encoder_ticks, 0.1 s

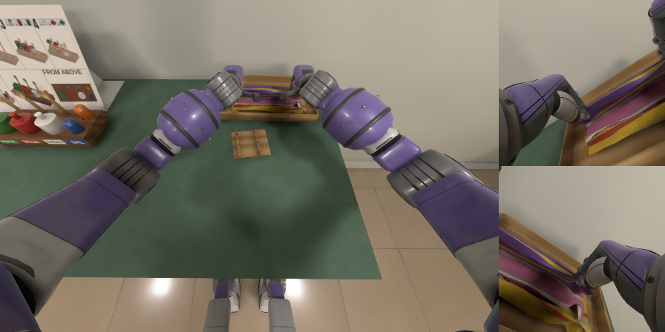R joints 75 30 -51 83 4 -51 56, 711 -164 60, 45 -2 -89, 89 -4 45, 0, tips 14 41 125, 22 51 126, 3 50 127, -12 47 122. L joints 74 14 -49 79 -4 -55 52, 708 39 62, 45 -3 -89, -89 4 -45, 0, tips 17 -40 125, 18 -53 126, 5 -48 126, -13 -47 122. Torso joints 407. Base. Head 0 60. Camera 161 0 450, 50 0 -87, 0 -100 0
2902,2392,1464,2994,2093,1467,2682,0,14,41,125,22,51,126,3,50,127,-12,47,122,2894,2206,1485,2941,2003,1424,2640,0,17,-40,125,18,-53,126,5,-48,126,-13,-47,122,407,0,0,2048,2048,2731

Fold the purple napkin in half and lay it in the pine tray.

2898,2394,1462,2997,2107,1457,2675,0,18,72,110,19,32,117,5,38,120,-12,46,122,2884,2212,1483,2958,2012,1406,2634,0,19,-72,110,20,-34,117,5,-38,120,-13,-47,122,407,0,0,2048,2048,2731
